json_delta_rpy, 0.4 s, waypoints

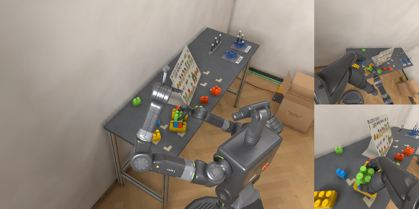R 534 -76 141, 42 40 -82, 70 -71 1, 50, tips 15 15 124, 21 80 125, 4 80 125, -12 80 121, -27 76 109. L 374 163 637, 0 -82 -58, -93 -21 30, 96, tips 15 12 123, 21 -106 124, 4 -106 125, -13 -107 122, -28 -104 102. Base. Camera -334 830 1540, 53 -44 -72, -64 -77 0

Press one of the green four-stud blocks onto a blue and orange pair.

{"right": {"position": {"x": -0.8, "y": -0.1, "z": -5.6}, "rotation": {"roll": 0.7, "pitch": 0.8, "yaw": -2.0}, "grip": 0.37, "thumb": {"thumb_x": 1.0, "thumb_y": 25.0, "thumb_z": -5.0}, "index": {"index_x": -0.4, "index_y": -14.2, "index_z": -2.0}, "middle": {"middle_x": 0.3, "middle_y": -7.7, "middle_z": -1.0}, "ring": {"ring_x": 0.2, "ring_y": -4.5, "ring_z": -0.6}, "little": {"little_x": 0.0, "little_y": 0.7, "little_z": 0.0}}, "left": {"position": {"x": 0.3, "y": 0.3, "z": -0.1}, "rotation": {"roll": 0.0, "pitch": 0.0, "yaw": -0.1}, "middle": {"middle_x": 0.0, "middle_y": 0.1, "middle_z": 0.0}}}
